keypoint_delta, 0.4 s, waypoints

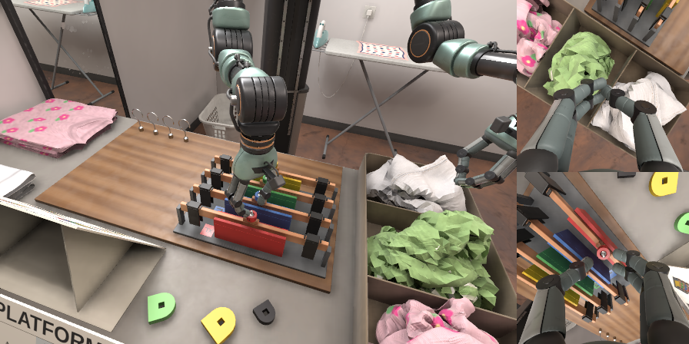R 15 419 395, 0 100 0, -83 0 -56, 28, tips 0 -23 146, 12 22 147, -12 22 147. L 456 350 424, -41 91 -10, -23 1 97, 0, tips 0 6 144, 12 -3 146, -12 -3 146. Base. Camera 1397, 4 64 76, 100 -6 0

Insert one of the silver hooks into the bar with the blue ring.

R441494527494500511508498483t500500500i500500500m500501500 L500500500t500500500i500501500m500501500 B500500500
